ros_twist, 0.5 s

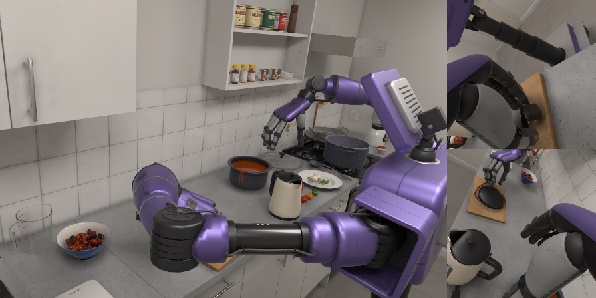R 698 -291 330, 0 0 -100, 33 95 0, 166, tips 26 -14 217, 37 177 219, 7 178 220, -22 179 213, -48 176 183. L 643 360 65, 17 -36 -92, 89 45 -1, 60, tips 26 -39 218, 36 -125 219, 7 -125 219, -22 -126 213, -48 -129 192. Camera -146 1219 875, 60 -72 -34, -74 -66 10

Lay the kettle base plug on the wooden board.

right_twist: {linear: {x: 0.000, y: 0.000, z: 0.000}, angular: {x: 0.00, y: 0.00, z: 0.00}}
right_gripper: {position: 0.165}
right_thumb: {thumb_x: 0.000, thumb_y: 0.000, thumb_z: 0.000}
right_index: {index_x: 0.000, index_y: 0.000, index_z: 0.000}
right_middle: {middle_x: 0.000, middle_y: 0.000, middle_z: 0.000}
right_ring: {ring_x: 0.000, ring_y: 0.000, ring_z: 0.000}
right_little: {little_x: 0.000, little_y: 0.000, little_z: 0.000}
left_twist: {linear: {x: -0.011, y: 0.015, z: -0.008}, angular: {x: -0.40, y: -0.13, z: 0.37}}
left_gripper: {position: 0.060}
left_thumb: {thumb_x: 0.000, thumb_y: 0.000, thumb_z: 0.000}
left_index: {index_x: 0.000, index_y: 0.000, index_z: 0.000}
left_middle: {middle_x: 0.000, middle_y: 0.000, middle_z: 0.000}
left_ring: {ring_x: 0.000, ring_y: 0.000, ring_z: 0.000}
left_little: {little_x: 0.000, little_y: 0.000, little_z: 0.000}
